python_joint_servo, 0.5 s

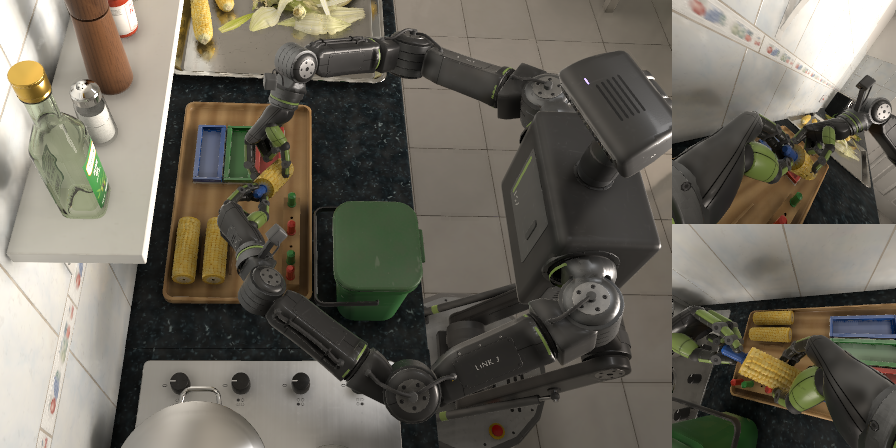R joints 74 37 -56 79 91 -76 62, 574 -110 158, -32 73 -60, 88 -1 -48, 38, tips 13 26 124, 23 79 125, 5 80 125, -10 43 56, -22 42 51. L joints 71 24 -60 65 125 -46 8, 600 -33 197, -34 -86 -38, -89 42 -16, 2, tips 13 -37 123, 24 -59 126, 5 -47 122, -10 -40 59, -21 -39 53. Torso joints 435. Base. Camera 520 642 1227, -6 -51 -86, -100 -1 7
right.servo_j([1.294, 0.654, -0.975, 1.370, 1.596, -1.321, 1.079])
right.gripper.move(0.038)
right.move_thumb(0.013, 0.026, 0.124)
right.move_index(0.023, 0.079, 0.125)
right.move_middle(0.005, 0.080, 0.125)
right.move_ring(-0.010, 0.043, 0.056)
right.move_little(-0.022, 0.042, 0.051)
left.servo_j([1.231, 0.413, -1.042, 1.137, 2.182, -0.806, 0.131])
left.gripper.move(0.002)
left.move_thumb(0.013, -0.037, 0.123)
left.move_index(0.024, -0.059, 0.126)
left.move_middle(0.005, -0.047, 0.122)
left.move_ring(-0.010, -0.040, 0.059)
left.move_little(-0.021, -0.039, 0.053)
torso.move(0.435)
base.move(0.000, 0.000, 0.000)

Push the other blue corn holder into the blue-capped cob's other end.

right.servo_j([1.298, 0.648, -0.973, 1.371, 1.600, -1.317, 1.081])
right.gripper.move(0.023)
right.move_thumb(0.018, 0.055, 0.114)
right.move_index(0.022, 0.062, 0.122)
right.move_middle(0.005, 0.064, 0.121)
left.servo_j([1.217, 0.398, -1.053, 1.150, 2.166, -0.787, 0.134])
left.gripper.move(0.000)
left.move_thumb(0.019, -0.062, 0.112)
left.move_index(0.020, -0.037, 0.116)
left.move_middle(0.006, -0.046, 0.121)
left.move_ring(-0.010, -0.041, 0.057)
left.move_little(-0.021, -0.040, 0.052)
